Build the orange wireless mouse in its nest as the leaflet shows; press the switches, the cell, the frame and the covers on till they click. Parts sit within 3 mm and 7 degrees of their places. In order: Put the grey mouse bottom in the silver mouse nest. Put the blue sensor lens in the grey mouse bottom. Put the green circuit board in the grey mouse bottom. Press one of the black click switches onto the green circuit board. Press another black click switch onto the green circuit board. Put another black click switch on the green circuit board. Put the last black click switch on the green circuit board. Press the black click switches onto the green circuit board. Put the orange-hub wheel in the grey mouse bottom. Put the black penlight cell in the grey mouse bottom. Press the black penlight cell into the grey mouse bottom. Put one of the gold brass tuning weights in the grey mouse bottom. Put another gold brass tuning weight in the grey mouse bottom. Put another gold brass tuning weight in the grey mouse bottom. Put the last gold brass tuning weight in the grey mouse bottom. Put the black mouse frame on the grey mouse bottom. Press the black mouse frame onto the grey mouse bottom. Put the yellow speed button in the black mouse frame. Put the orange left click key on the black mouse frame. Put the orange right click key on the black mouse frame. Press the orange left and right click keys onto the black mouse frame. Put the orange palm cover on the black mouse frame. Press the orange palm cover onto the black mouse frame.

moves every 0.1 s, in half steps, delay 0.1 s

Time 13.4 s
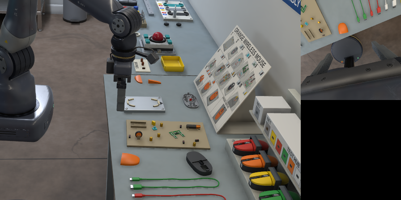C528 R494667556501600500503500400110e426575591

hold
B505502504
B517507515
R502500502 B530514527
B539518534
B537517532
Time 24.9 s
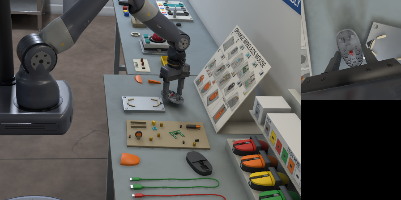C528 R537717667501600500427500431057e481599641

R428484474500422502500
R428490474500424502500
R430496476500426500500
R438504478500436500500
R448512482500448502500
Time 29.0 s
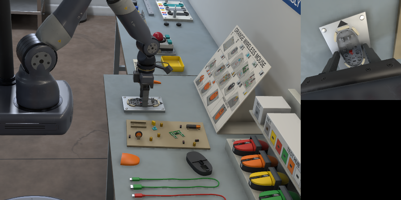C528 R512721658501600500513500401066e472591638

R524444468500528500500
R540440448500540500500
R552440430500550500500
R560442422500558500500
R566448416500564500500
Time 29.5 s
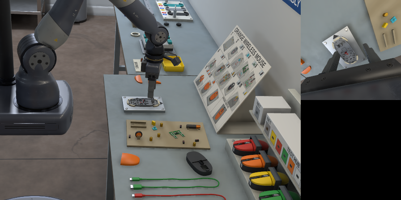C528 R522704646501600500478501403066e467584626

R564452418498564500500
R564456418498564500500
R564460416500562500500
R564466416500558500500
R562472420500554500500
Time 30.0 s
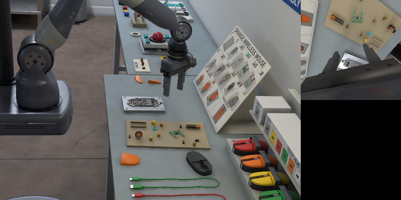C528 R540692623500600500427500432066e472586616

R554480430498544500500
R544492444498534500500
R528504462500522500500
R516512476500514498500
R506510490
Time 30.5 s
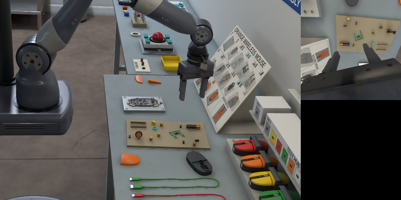C528 R552689608499600500408500460066e479591611

R500502498500502500500
hold
hold
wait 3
R498498502
hold
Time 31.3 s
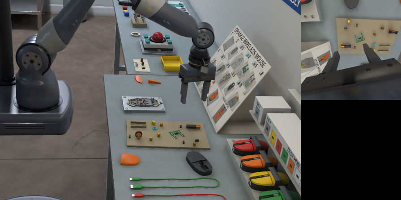C528 R552690607500600500408500462066e479592611

hold
hold
R478504500500500500460
R456510504500500500460
R438520506500500498460
R424534508500498500460
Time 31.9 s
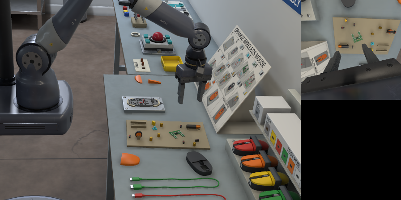C528 R547692608500600500408500462052e475588611

R418548508500498500468
R418558508500498500500
R430556506
R448550504
R468540502
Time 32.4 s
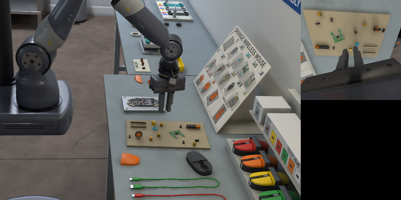C528 R527706610500600500408500461015e471586612

R484530502
R494516500
hold
hold
hold
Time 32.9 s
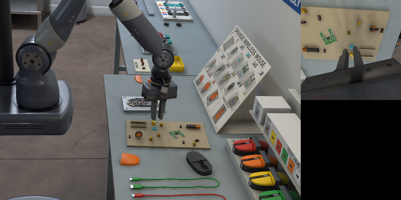C528 R524712611500600500408500461015e473587612

hold
R498512502
R498526504500498500500
R498532502
R498530500
R498526500
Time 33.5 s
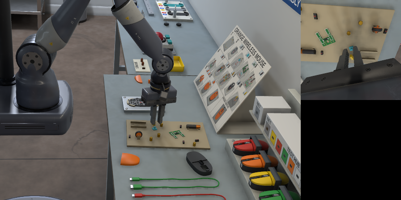C528 R524717611500600500408500460015e476589612

R498520500
R498514500
R498508500
R498504500
hold
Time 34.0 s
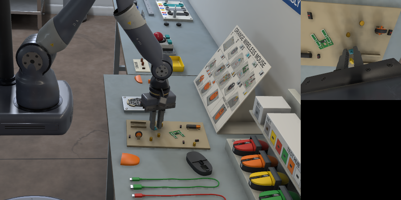C528 R524722611500600500408500460015e479592612

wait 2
R500498498500500500485
hold
R498500500
R498500500
hold
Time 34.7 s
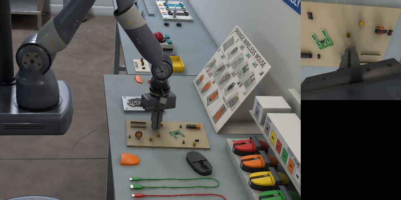C528 R524722611500600500408500460005e480592612

hold
R498496500
R498486500
R498474504500496498500
R498464512500486498500
R496462530498472496500
R492468548498460496500
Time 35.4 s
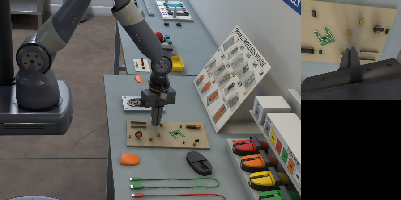C528 R523716613501600500412501453004e474588614

R490474562500452494500
R490480570502448494500
R488484574502444492500
R488490574502442492500
R488494574502442492500
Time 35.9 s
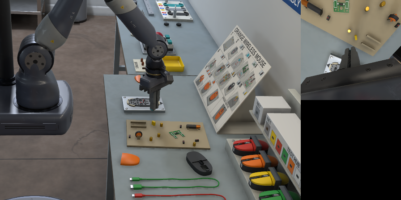C528 R521710631507600501443505418004e467584622

R490496574504442492500
R488500574504444494500
R488504572504448494500
R488510566506452496500
R490518556506460496500
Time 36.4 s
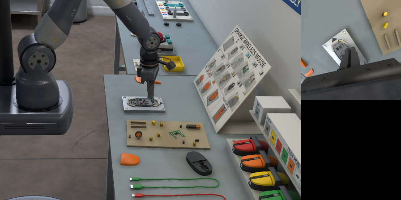C528 R518710650511599508488509401004e466584629

R492522540504470498500
R496524520502480498500
R498520506502490498500
hold
hold
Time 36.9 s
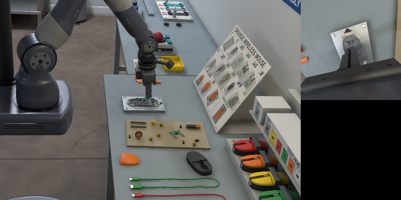C528 R516716659511598513513512402004e469587634

hold
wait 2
R500498496
hold
R500500498
hold
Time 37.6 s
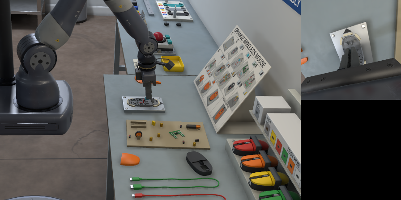C528 R517716659511598514513512402004e469587633

hold
R498506498500498500500
R498512498
R498512498500498500500
R500510500
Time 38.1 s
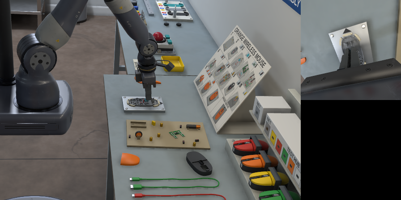C528 R517718659511598514514512402004e471589634

R500508500
R498504498
R496502494
R494502492
hold
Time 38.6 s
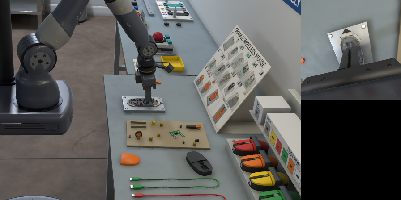C528 R516719658511598514515512402004e472589634

R496502498498500502500
R498504498490500508500
R500506500484500514500
R500506502482500514500
R500506500484500510500
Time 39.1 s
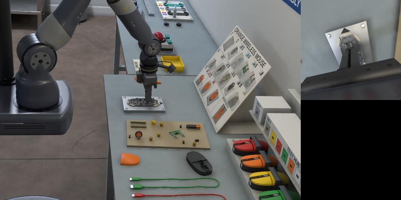C528 R516720659503600504514503401004e473591637

R500504500492500506500
hold
hold
R500502498500500500510
R500502498500500500508
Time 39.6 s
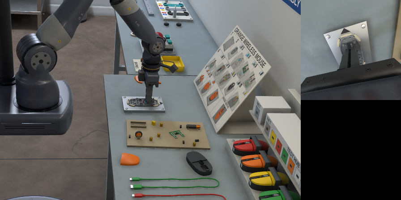C528 R516720659500600500514500401005e474592638

hold
hold
hold
R498490500
R500480498500502500536
R504468490500508500500
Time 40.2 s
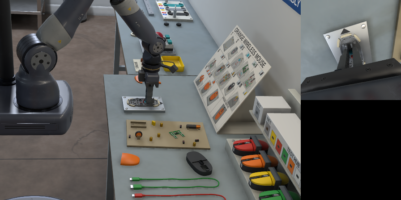C528 R517720659500600500514500401012e474592638

R510460476500516500500
R520460454500528500500
R532466434500540500500
R540474420500550500500
R542480412500556500500
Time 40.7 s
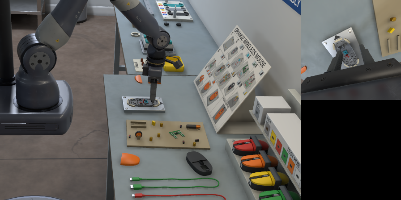C528 R522710648500600500489500401048e471588629

R544484408498558500500
R544488408498558500500
R544494408500558500500
R542498410500556500500
R542504410498554498500
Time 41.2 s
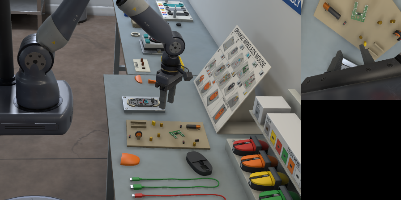C528 R533707626500600501443500418048e475589619

R540508416498550498500
R534516428500542500500
R526520446500530500500
R514524468498520500500
R506522486498512498500
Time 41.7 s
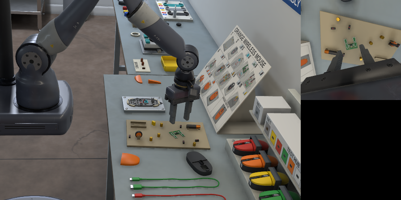C528 R544711604500600501413500450048e483596608

R500514496
hold
R498498500500500500500
hold
R498500500
R498512504
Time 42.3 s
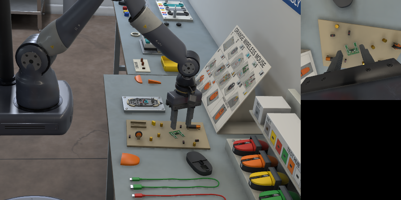C528 R544713603500600500411500453048e484597608

R496526506
R496530506
R498530502
R498524500
R498520498
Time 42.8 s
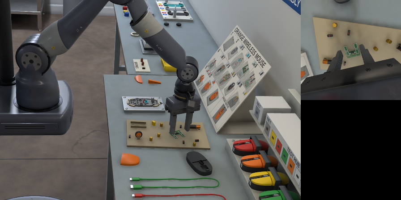C528 R544720604500600500411500453048e487600608

R498512500
R498508500
hold
hold
hold
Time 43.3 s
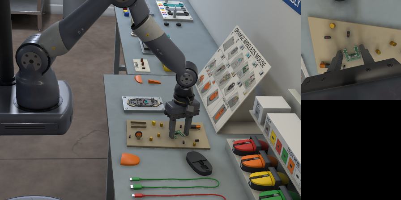C528 R544723604500600500412500453048e489602608

R500498500500500500485
hold
hold
hold
R498496498
R498486498500500500493
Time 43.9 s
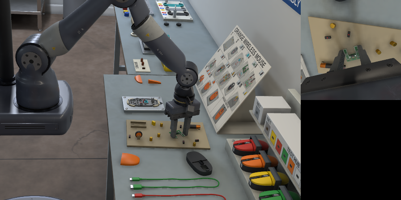C528 R544723604500600500412500453038e489602608

R496474504500496500504
R492462514500488500500
R486460532500478500500
R476462554500466500500
R466468574500456500500
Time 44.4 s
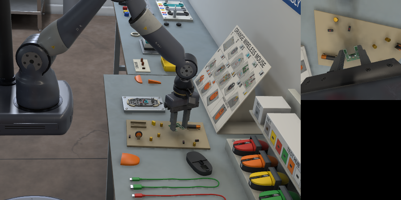C528 R542715609500600500418500443038e483595612

R462474586500448500500
R462480588502444500500
R462486588502442502500
R460490588500442502500
R460494588500442500500
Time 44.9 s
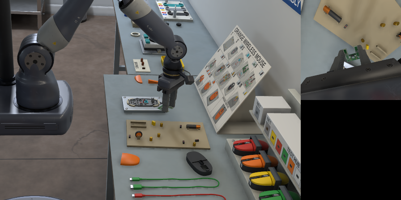C528 R533710630500600500451500413038e477590622

R462500588502444500500
R462504588502448500500
R466512576502456500500
R472518562502464500500
R482524542500474500500
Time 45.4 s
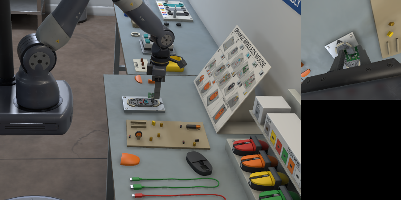C528 R522712655500600500502500400038e472590635

R490526520500484500500
R496520504502492500500
R498508498
hold
hold
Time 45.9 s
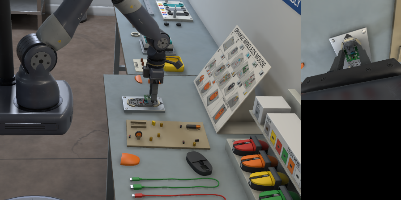C528 R520716659500600500513500401038e474592637

hold
R500504498
R500510496500502500500
R498514496
R498514498
R498512500
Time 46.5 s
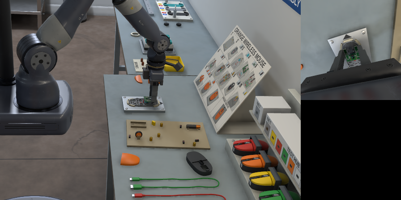C528 R521719659500600500512500401038e475593638

R498508500
hold
R500500498
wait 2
R498500498
R498502498500500500510
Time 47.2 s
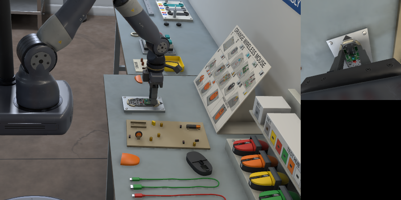C528 R521721659500600500512500401038e476594638

R498500498500500500507
hold
hold
hold
R500490500
